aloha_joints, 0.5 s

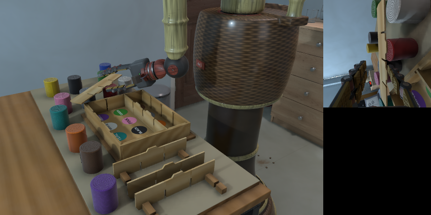R joints -18 32 73 78 -119 73 -87, 548 -77 881, 68 -66 -32, -23 22 -95, 50. Torso joints 367. Base. Camera 757 877 1257, -36 -81 -45, -91 41 0
[-0.309, 0.567, 1.272, 1.361, -2.079, 1.273, -1.512, 0.38, 0.367, 0.000, 0.000, 0.000]

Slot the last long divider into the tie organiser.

[-0.251, 0.622, 1.256, 1.307, -2.134, 1.264, -1.527, 0.38, 0.367, 0.000, 0.000, 0.000]
